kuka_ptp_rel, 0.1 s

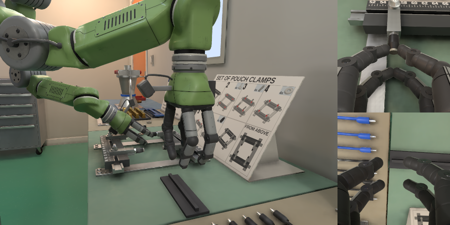R joints 32 -18 71 55 52 -136 -75, 427 -411 124, 0 0 -100, -9 100 0, 27, tips 19 -22 147, 18 21 147, -18 22 146, -18 -22 147. L joints -46 -37 43 76 115 58 -38, 458 18 31, 81 0 -59, -1 -100 0, 7, tips 19 11 146, 18 -12 146, -18 -5 145, -18 5 145. Torso joints 768. Base. Camera 263 -770 273, 33 93 -18, 94 -33 1

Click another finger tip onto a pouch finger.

R: PTP_REL {A1 -0.01, A2 0.05, A3 -0.03, A4 -0.04, A5 -0.01, A6 0.01, A7 0.00}
L: GRIP(7.5)
L: SET_index({index_x 0.0, index_y -1.2, index_z -0.9})
L: SET_middle({middle_x 0.0, middle_y -1.4, middle_z 0.7})
L: SET_ring({ring_x 0.0, ring_y 1.2, ring_z 0.7})
